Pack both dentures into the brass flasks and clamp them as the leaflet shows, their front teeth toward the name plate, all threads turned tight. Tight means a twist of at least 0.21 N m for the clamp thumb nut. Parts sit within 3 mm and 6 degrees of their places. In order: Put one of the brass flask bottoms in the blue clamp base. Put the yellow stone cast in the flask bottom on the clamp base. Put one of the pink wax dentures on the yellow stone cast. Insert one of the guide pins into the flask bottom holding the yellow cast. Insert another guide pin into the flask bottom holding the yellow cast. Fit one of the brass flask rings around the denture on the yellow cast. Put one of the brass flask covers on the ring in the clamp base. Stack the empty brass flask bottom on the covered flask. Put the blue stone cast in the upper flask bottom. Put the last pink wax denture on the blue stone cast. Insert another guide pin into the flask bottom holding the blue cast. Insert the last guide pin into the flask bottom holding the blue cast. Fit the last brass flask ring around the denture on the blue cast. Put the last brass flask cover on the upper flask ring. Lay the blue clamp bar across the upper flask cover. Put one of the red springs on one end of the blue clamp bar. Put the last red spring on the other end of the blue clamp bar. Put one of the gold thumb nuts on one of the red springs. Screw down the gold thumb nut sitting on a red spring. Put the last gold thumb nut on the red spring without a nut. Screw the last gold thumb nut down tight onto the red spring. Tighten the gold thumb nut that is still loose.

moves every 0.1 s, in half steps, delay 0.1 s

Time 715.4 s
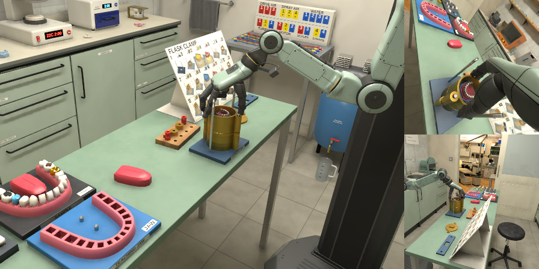C528 R524624520498599510401500483098t519500649i531620651m508613650r487549580e632596501

Rt500503500m500501500
Rm500501500
Rt500502500
Rt500502500
Rt500502500
Rt500503500i500501500m500497500
Rt501516500i500494501m500491499r500500497
Rt501529499i499487503m500485499r500500496
Rt501532498i499486503m500483499
Rt501532497i499489501m500480498r500500497
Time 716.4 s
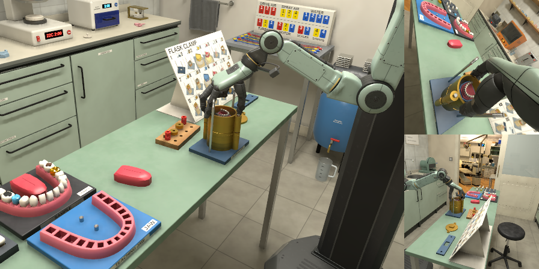C528 R524624520498599510401500483088t520507649i530615652m508612650r487549576e632596501

Ri499488501r500500497
Rr500500497
Rt502532497r500501497
R500496500r500501497
R500486500
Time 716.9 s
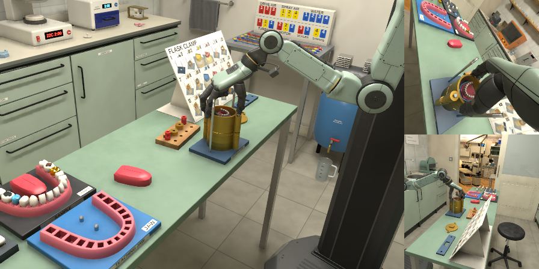C528 R524624520498599510401500483086t520507649i530613652m508612650r487549572e632596501

R499474499r500501497
R499462499
R500454500
R500458500r500501499
R500468500
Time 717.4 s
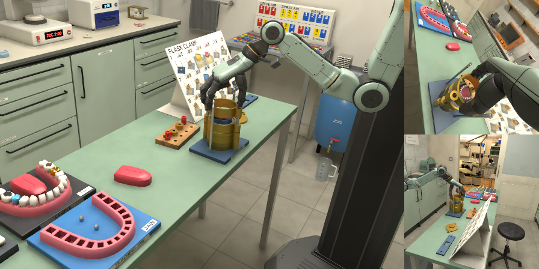C528 R524616520498599510401499483086t520507649i530613652m508612650r487551568e630595502

R500482500
hold
hold
Rt500532496
hold
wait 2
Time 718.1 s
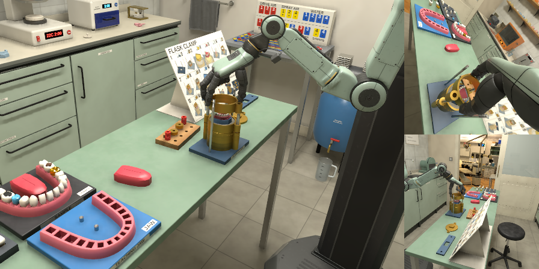C528 R524614520498599510401500483086t520507649i530613652m508612650r487551568e628595503

hold
R503498500
R504502502503498500500
R504504502504498499500
R503502500t499531497i500490501
R501500499
R501502499
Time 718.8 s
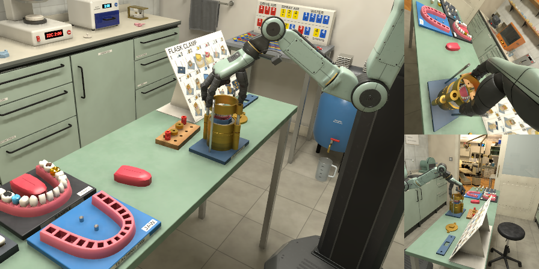C528 R525615520499599512402501482086t520507649i531613652m508612650r487551568e629595502

R500502500
R500500500
R500502500
R501506499
R501506499
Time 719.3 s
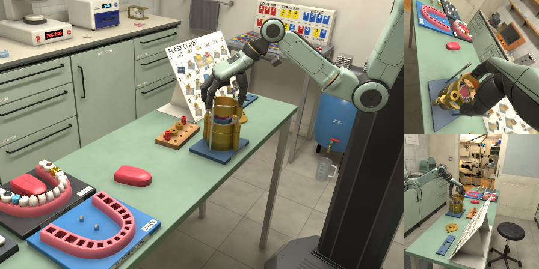C528 R525616520499599512402501482086t520507649i531613652m508612650r487551568e629595502

R500506500
R500508500
R500508500
R501508499
R503506500
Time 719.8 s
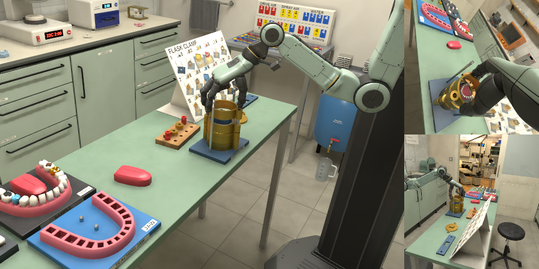C528 R524619520499599512402501482086t520507649i531613652m508612650r487551568e630595502

R503506500
R500508500
R500508500
R501508499
R501508499
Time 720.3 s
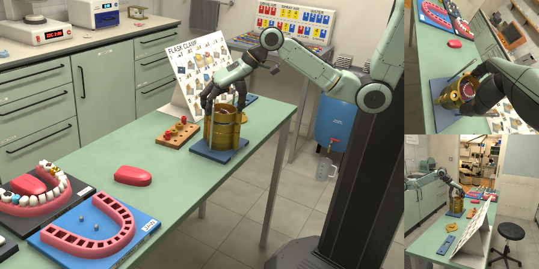C528 R525622520499599512402501482086t520507649i531613652m508612650r487551568e632596501

R500506500
R500504500
hold
hold
hold
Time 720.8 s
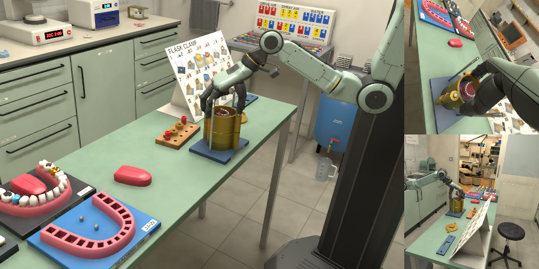C528 R525624520498599512402500482086t520507649i531613652m508612650r487551568e632596501

R500500500t500516500i499495501m500490500
Rt500501500i500500501m500499500
Rt500499500i500501500m500501500
hold
Ri500499500m500501500
R503498500t500501500i500501500
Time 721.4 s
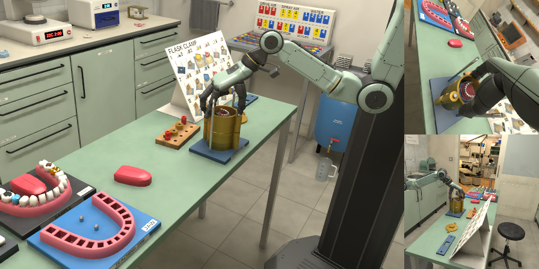C528 R524624520498599512402500482091t520503649i531614652m508613650r487551568e632596501

R503488500t500497500i500505499m500505500r500500501
R501476501t500489500i500508498m500507500r500498505
R500460500t500488499i500509497r500499506
R500452500t500493499i500506498m500502500r500499507
R500458500t500499500r500499506
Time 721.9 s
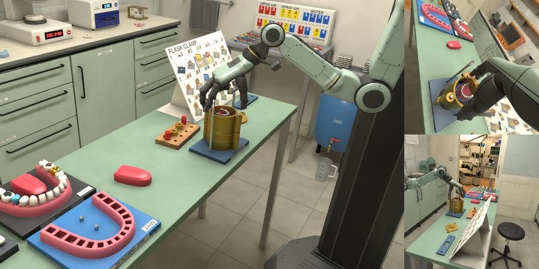C528 R525619520498599512402500482108t520494649i531621650m508620650r487550572e631595502

R500470500r500499505
R500486500r500499503
R500496500
Ri500502499
hold
Ri500502500
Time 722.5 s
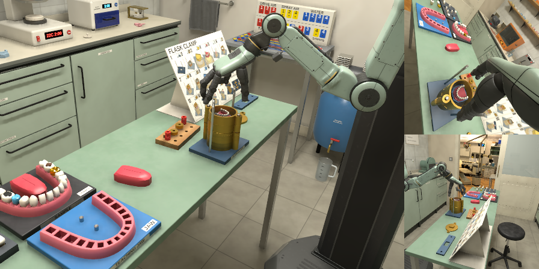C528 R525612520498599512402500482109t520493649i531622650m508620650r487548579e628595503

Rt500499500i499504499m499492500
Rt500497500i495504499m498471492
Rt500496499i492502499m498445470
Rt500496499i492501499m500448451
Ri494501499m503468453
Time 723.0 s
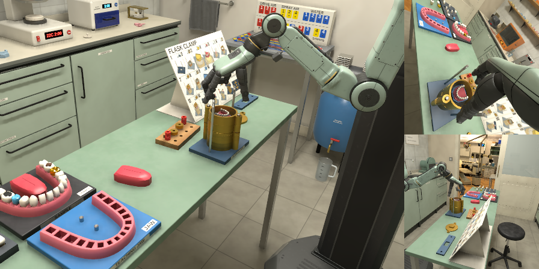C528 R525612520498599512402501482095t520490648i525624649m505584638r487548579e628595503

hold
Rm501497489
Rm500499496
R500498500t500501500i500499500
R501484507500496500500t500505501i500495501
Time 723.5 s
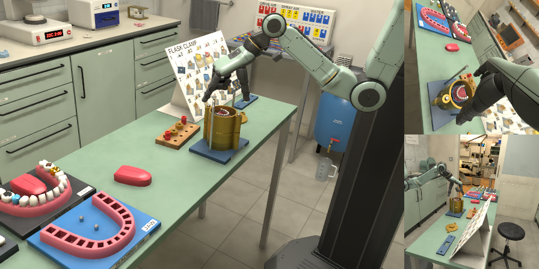C528 R525612520498599512402500482082t519487648i520625648m508553590r487548579e628595503

R506466519499492501500t500508501i500493501
R512448537497486500500t500509501i500491501
R517442555496480498500t500510500i500490500
R523472574495472497500t500510500i500490500
R529514587493468498500t500510500i500490500
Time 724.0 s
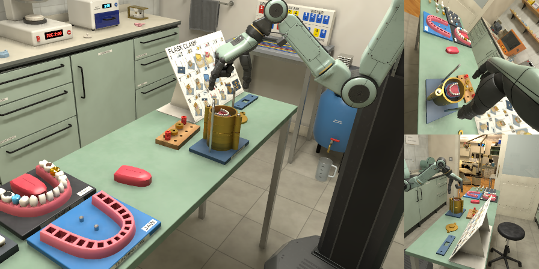C528 R527602527497599510404500472065t520499649i520612650m508552590r487548579e622593507

R531540588493466498500t500509499i500490496
R527548581495468497500t500510493i500490490
R520544565496476496500t501511486i501491486
R514536549497482497500t501509484i502491485
R512530535499486499500t501506488i502491491
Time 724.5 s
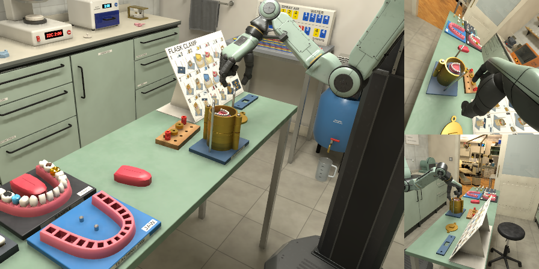C528 R534611549497600503416499445038t520517642i520594640m508552590r487548579e618591519

R511526533499488499500t501506493i502491496
R516532542499484499500t501508497
R520542555497480497500t500507499i500498500
R520552565497476497500t500501500i500496499m500500499r500500499
R520556571497472497500t500495500i500499500m500501500r500500501
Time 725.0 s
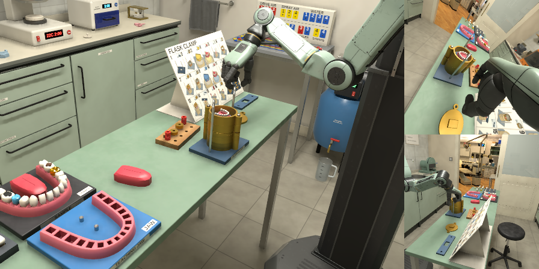C528 R538621561498600500426498433020t522528629i523583630m508552590r487548579e616588527

R520562565497474497500t500497500i500499500m500500501r500500501
R518568556499478496500t500503499m500500501
R513576539500486497500
R506584519501494499500t500505500
R503578503t501504499i501494498m500500498r500500499
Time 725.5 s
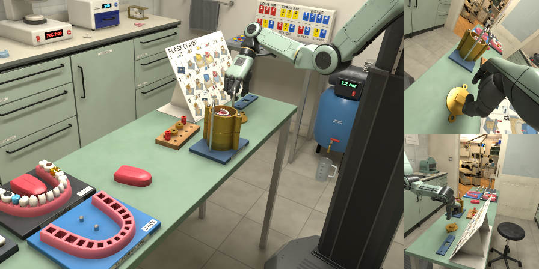C528 R543639577501600496442498418019t522529628i523581630m508552590r487548580e610581540

R501556499t501510497i502489496m500499496r500500496
R499532499t500501500i500501500m500500501r499500500
R500512500501500501500i499505502m500500502r500500501
Rr500500502
hold
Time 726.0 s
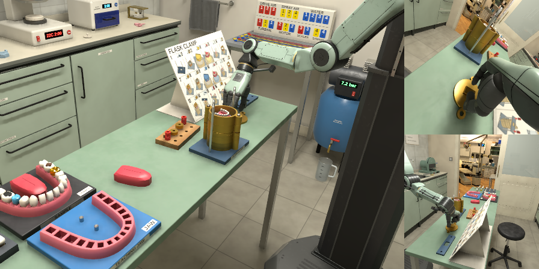C528 R544653578502600497443498418012t522534628i523578630m508552589r486548579e609580542

hold
hold
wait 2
R497514500
R496526498500498500500
R497526500
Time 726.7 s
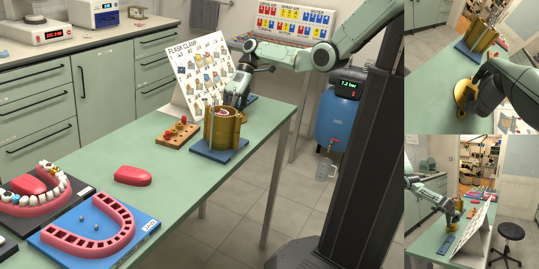C528 R543654578501600497443498418015t522532628i523580630m508552590r486548580e608579542

R499520501
R500512500
hold
hold
hold
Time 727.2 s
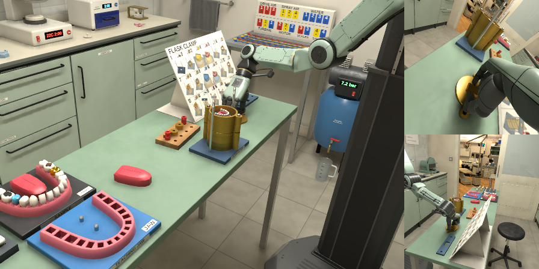C528 R543658578501600497444498417015t522532628i523580630m508552590r486548580e607578543

R500502500i500501500
Ri500501501
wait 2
Rt500503501i500497501
Rt500504500i500495500
Rt500504500
Rt500498500i500495500
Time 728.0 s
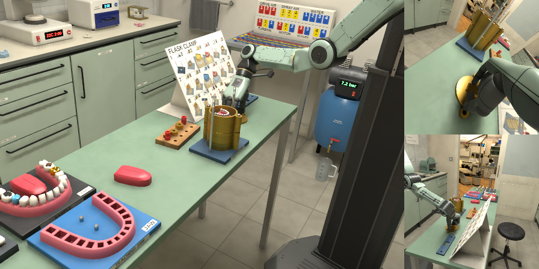C528 R543658578501600497444498417010t522535629i523577630m508552590r486548580e607578543

Ri500500501
Rt501504498i501495498m500500498r500500499
Rt501511496i502490495m500500496r500500496
Rt502515494i503486493
Rm500500496r500500496
Rt501515494i502485493m500500496r500500497
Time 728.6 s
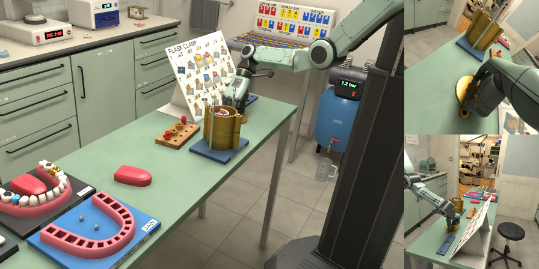C528 R543658578501600497444498417008t523536628i524574630m508552586r486548576e607578543

Ri502485493m500500496r500500497
Rm500500496r500501497
Rm500500496r500501497
R500498500
R500492500t502515493m500501497r500501497
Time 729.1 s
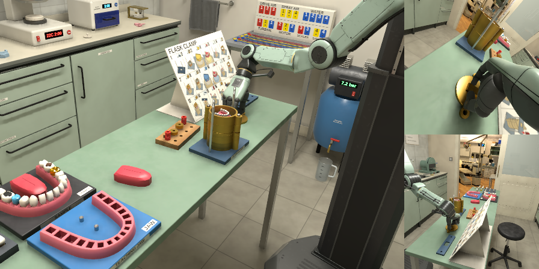C528 R543658578501600497444498417008t522537628i524574630m508552580r486549571e607578543

R500486500
R500480500
R500482500m500501499r500502499
R501486499
hold
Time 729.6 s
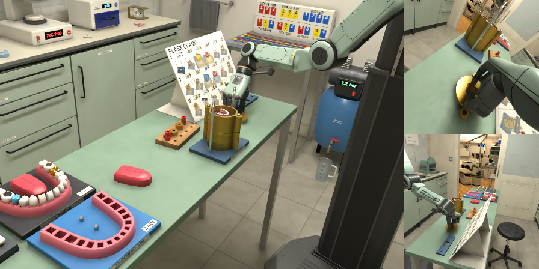C528 R543656578501600497444498417008t522536629i524574631m508553577r486550568e608579543

hold
hold
hold
R500480500
R500458500
R499432499500502500500
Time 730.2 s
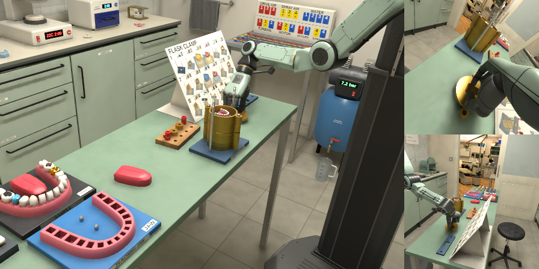C528 R543655578501600497444498417009t522536629i524574631m508554576r486552568e608579542

R497414494500504500500
R495410483500512500500
R492414470499522499500
R488422460499530499500
R484432455500534500500
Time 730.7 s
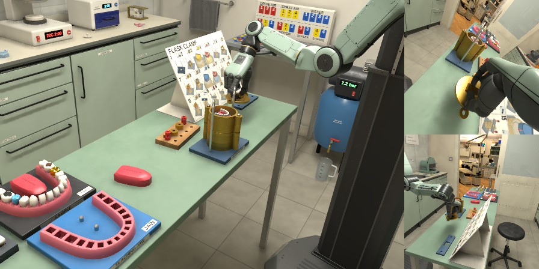C528 R542632574501600497436498423009t522536629i524574631m508554576r486552568e612583537

R484438452500536500500
R483438454499536499500
R484440455499536499500
R486440454500536500500
R486440454500536500500
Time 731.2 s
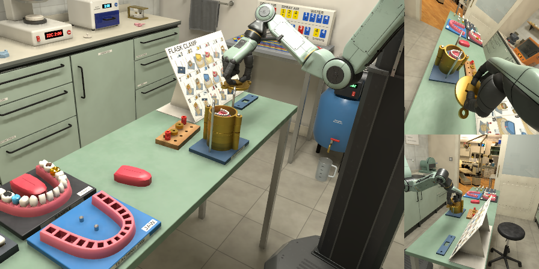C528 R537615561501600497414500449009t522536629i524574631m508554576r486552568e617589526

R484442452499536499500
R484450452499536499500
R484462452500536500500
R483474454500536500500
R484486455500534500500
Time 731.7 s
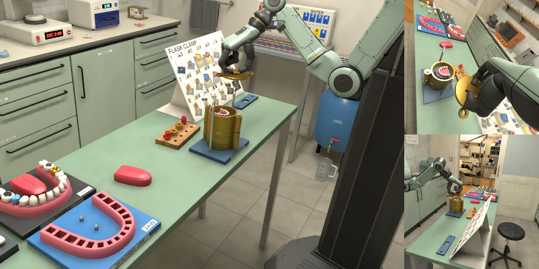C528 R533602548501600497402500482009t522536629i524574631m508554576r486552568e619591517

R486492454500534500500
R486494454499536501500
R484496452499536501500
R484498452499536499500
R484496455500536500500
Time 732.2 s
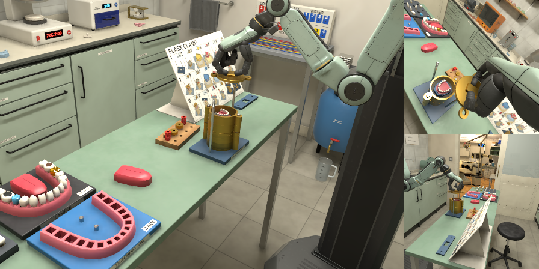C528 R529600537500600496401500513009t522536629i524574631m508554576r486552568e622593508

R484498455500536500500
R486508454500534500500
R486520454500534500500
R491548465499526499500
R495574480499514501500
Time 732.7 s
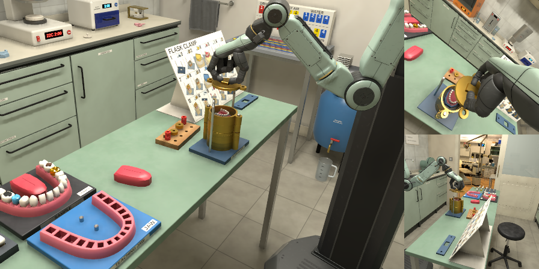C528 R524603523499600496413501549009t522536629i524574631m508554576r486552568e623594502

R499570493499506501500
R501548499
R500522500t502517491i502484491
R500506500
hold
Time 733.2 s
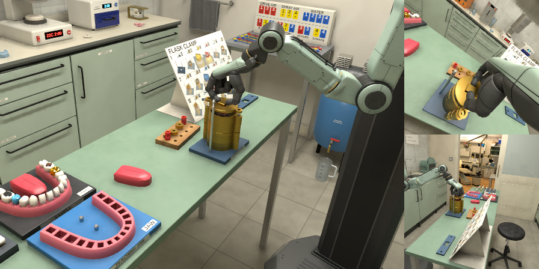C528 R523618520499600495416502555009t523536629i524574631m508554576r486552568e629595500

hold
hold
hold
hold
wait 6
R503498500497498500500
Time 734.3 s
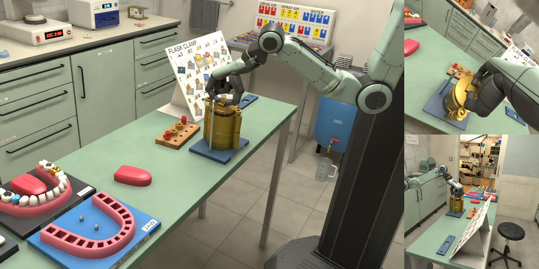C528 R523618520499600496416502555009t523536629i524574631m508554576r486552568e630595500

R503500500493496498500
R503502500492494497500
R501504501492494497500
R501504501493496498500
hold
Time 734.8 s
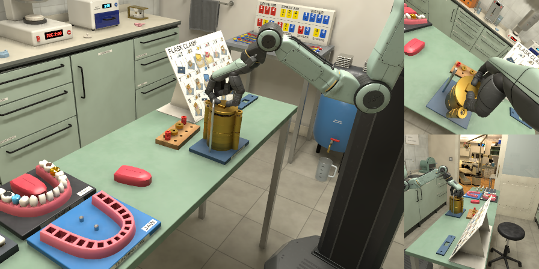C528 R523620520501599489414507551009t523536629i524574631m508554576r486552568e629595501

R500500500
R501502499
R501502499
R501500501
R501500501
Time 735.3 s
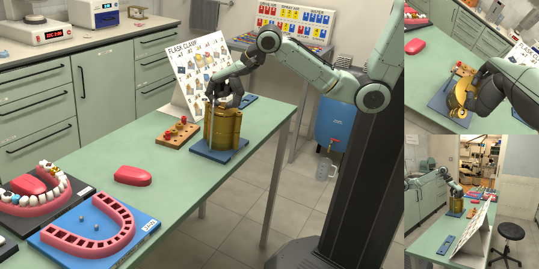C528 R523621520501599488414507551009t523536629i524574631m508554576r486552568e629595501

R500502500
R500502500
hold
R501498499
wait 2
R501496501t501515493i503486493
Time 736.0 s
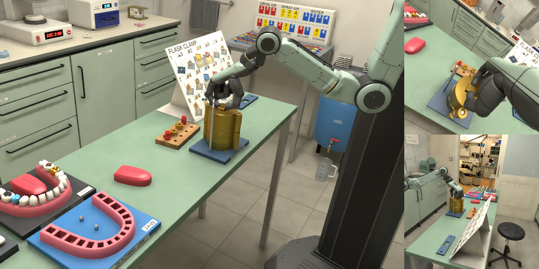C528 R523622520502599488414507551008t523536629i524574631m508554576r486552568e630595501

R501498501t500506497i501494497
Rt500499500i500501500
hold
Rt500499500i500501500
Rt500498500i500501500
R501492499t500497500i499503500
R501484499t500494500i499507500m500499503r500499502
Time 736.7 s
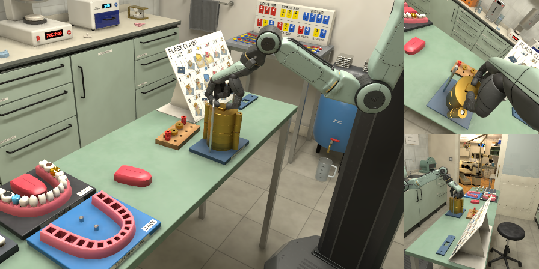C528 R523622520501599488414507551010t523535629i524575631m508554576r486552568e630595501

R500480500m500499507r500497507
R500482500t500498500i500504499m500500507r500497508
R500490500i500501499m500500507r500498507
Rm500499506r500499505
Rm500499505
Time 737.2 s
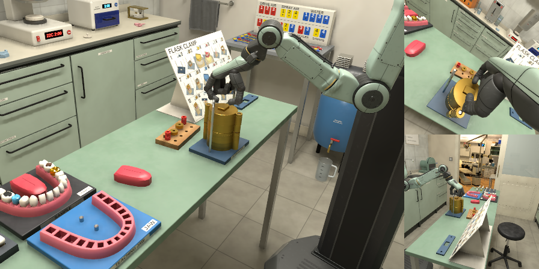C528 R524618520501599488414507551018t523530629i523582630m508553584r487549576e628595501

Rr500500502
R500498500
R500490500e497488500
R500474500e497472500
R500460500e497462500
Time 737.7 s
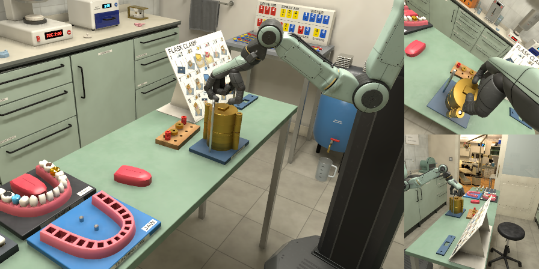C528 R524617520502599488414507551018t523530629i523582630m508552589r487548579e628594501

R500458500e497460500
R500468500e500462500
R500482500e501476499
hold
hold
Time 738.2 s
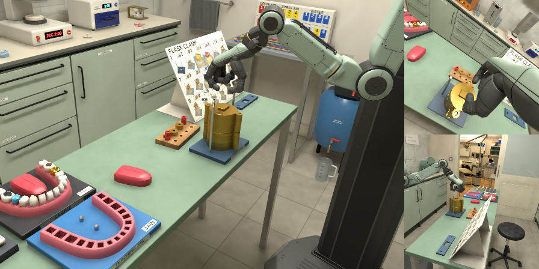C528 R523608520502599488414507551018t523530629i523582630m508552589r487548580e628585501

hold
hold
R508494515t499503500i500498500
R515488535t500502499
R525484558503502500500t500506498i501495498m500500498r500500498
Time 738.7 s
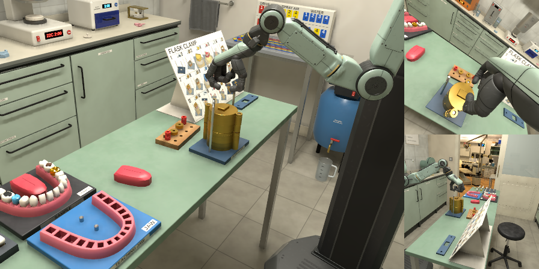C528 R524607522501599489414507551016t522532629i523581630m508552589r487548580e628585501

R531484577t500501500i500499500m500500501r500500501
R536494588503502500500t500502499i500497499m500500499r500500499
R537506590t500498501i500501501m500500501r500500501
R534514577503500500500t500499501
R526518562504500502500t500499501
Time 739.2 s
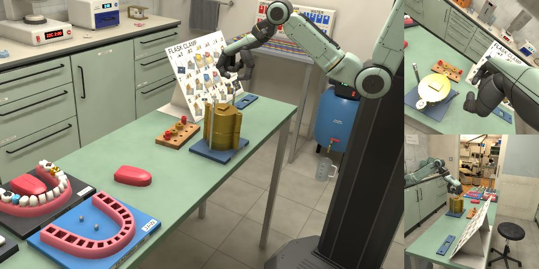C528 R533606544501600490415506552012t522534628i523578630m508552589r487548579e630585504

R519518548
R515516535503502500500
R514514531
R515516532
R514516533
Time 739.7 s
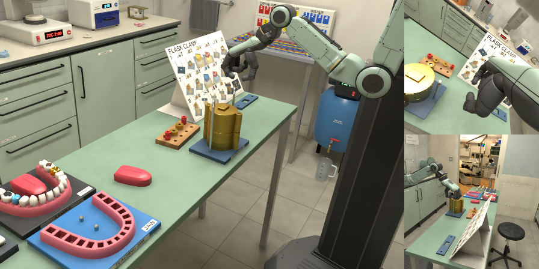C528 R538611556500600492415504552013t522534629i523579630m508552589r487548580e633585505

R514514533503500500500
R512514532
R512514532
R514514533501502501500
R515514532
